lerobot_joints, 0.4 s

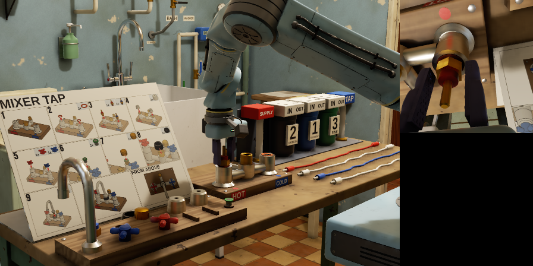R joints -52 60 -65 107 -95 -71 160, 548 99 70, 0 0 -100, 3 100 0, 35. Torso joints 536. Base. Camera -324 1041 399, 69 -69 -20, -71 -71 0
{"j1.pos": -52.5, "j2.pos": 60.4, "j3.pos": -65.3, "j4.pos": 107.2, "j5.pos": -95.0, "j6.pos": -71.0, "j7.pos": 160.0, "grip.pos": 49, "t1.pos": 536.0, "forward.pos": 0.0, "left.pos": 0.0, "turn_left.pos": 0.0}

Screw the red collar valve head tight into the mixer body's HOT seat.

{"j1.pos": -53.0, "j2.pos": 59.3, "j3.pos": -65.2, "j4.pos": 109.6, "j5.pos": -95.4, "j6.pos": -69.7, "j7.pos": 115.5, "grip.pos": 49, "t1.pos": 535.3, "forward.pos": 0.0, "left.pos": -0.1, "turn_left.pos": 0.0}
